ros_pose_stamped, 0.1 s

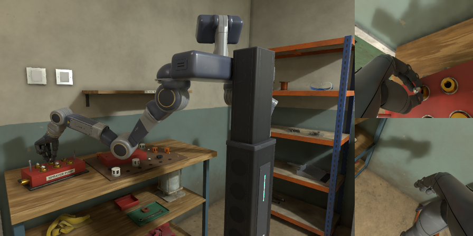R 231 -663 114, 0 0 -100, 100 0 0, 96, tips 15 -12 123, 21 106 124, 4 106 125, -13 107 122, -28 104 102. L 602 514 83, 0 0 -100, -91 -42 0, 9, tips 15 -35 124, 24 -59 125, 6 -59 125, -10 -42 58, -22 -41 53. Base. Camera -487 698 398, 74 -66 -13, -67 -74 0
right_pose: {position: {x: 0.2311, y: -0.6625, z: 0.1138}, orientation: {x: -0.707, y: -0.707, z: 0.001, w: 0.001}}
right_gripper: {position: 0.0960}
right_thumb: {thumb_x: 0.0149, thumb_y: -0.0120, thumb_z: 0.1231}
right_index: {index_x: 0.0211, index_y: 0.1056, index_z: 0.1242}
right_middle: {middle_x: 0.0039, middle_y: 0.1063, middle_z: 0.1253}
right_ring: {ring_x: -0.0125, ring_y: 0.1067, ring_z: 0.1216}
right_little: {little_x: -0.0281, little_y: 0.1043, little_z: 0.1022}
left_pose: {position: {x: 0.6022, y: 0.5139, z: 0.0826}, orientation: {x: 0.844, y: -0.536, z: -0.001, w: 0.000}}
left_gripper: {position: 0.0086}
left_thumb: {thumb_x: 0.0153, thumb_y: -0.0352, thumb_z: 0.1242}
left_index: {index_x: 0.0242, index_y: -0.0591, index_z: 0.1253}
left_middle: {middle_x: 0.0061, middle_y: -0.0586, middle_z: 0.1250}
left_ring: {ring_x: -0.0104, ring_y: -0.0419, ring_z: 0.0576}
left_little: {little_x: -0.0217, little_y: -0.0411, little_z: 0.0525}
base: {forward: 0.0000, left: 0.0000, turn_left: 0.000}

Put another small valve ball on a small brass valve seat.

right_pose: {position: {x: 0.2312, y: -0.6625, z: 0.1138}, orientation: {x: -0.707, y: -0.707, z: 0.001, w: 0.001}}
left_pose: {position: {x: 0.6018, y: 0.5116, z: 0.0811}, orientation: {x: 0.844, y: -0.536, z: -0.001, w: 0.000}}
left_gripper: {position: 0.0000}
left_thumb: {thumb_x: 0.0167, thumb_y: -0.0423, thumb_z: 0.1222}
left_index: {index_x: 0.0235, index_y: -0.0548, index_z: 0.1239}
left_middle: {middle_x: 0.0060, middle_y: -0.0566, middle_z: 0.1241}
left_ring: {ring_x: -0.0106, ring_y: -0.0416, ring_z: 0.0576}
left_little: {little_x: -0.0209, little_y: -0.0408, little_z: 0.0530}
base: {forward: -0.0001, left: 0.0001, turn_left: 0.000}
